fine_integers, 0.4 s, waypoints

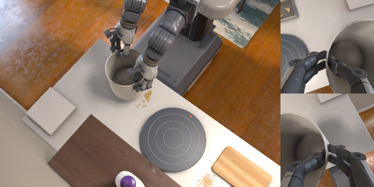R 518 70 178, 42 -8 -90, -34 -94 -8, 0, tips 0 -7 144, 12 7 146, -12 6 145. L 573 210 179, 38 -14 -91, -35 -94 -1, 0, tips 0 6 144, 12 -6 146, -12 -7 145. Camera 857 511 1177, -25 -25 -94, -63 78 -5
51817,7039,17762,30134,-5503,6904,0,0,-670,14412,1152,677,14568,-1152,583,14530,57343,20959,17881,29576,-5406,6317,0,0,567,14419,1151,-627,14561,-1151,-667,14535

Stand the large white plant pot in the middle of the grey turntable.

52399,8499,18131,30299,-4984,6906,0,0,1625,12950,1151,-1151,13595,-1152,-1137,13583,57453,22578,18242,29693,-5023,6328,0,0,-1748,12977,1152,1204,13604,-1152,1160,13576
